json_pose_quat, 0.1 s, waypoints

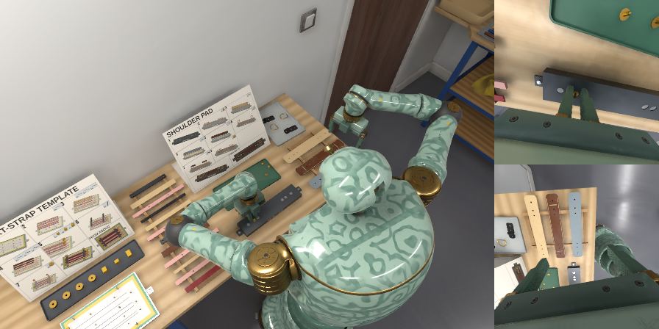R 394 -284 245, 0 0 -100, -94 -34 0, 110. L 359 132 34, -18 -3 -98, 16 -99 0, 14. Base. Camera -149 390 1277, 50 -24 -84, -47 -88 -3
{"right": {"position": [0.394, -0.284, 0.245], "rotation": [0.002, -0.818, 0.575, -0.001], "gripper": 0.110}, "left": {"position": [0.359, 0.132, 0.034], "rotation": [0.007, 0.993, 0.080, -0.092], "gripper": 0.014}, "base": [0.000, 0.000, 0.000]}

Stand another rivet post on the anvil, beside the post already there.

{"right": {"position": [0.393, -0.284, 0.245]}, "left": {"position": [0.358, 0.132, 0.034], "rotation": [0.005, 0.993, 0.080, -0.088]}}
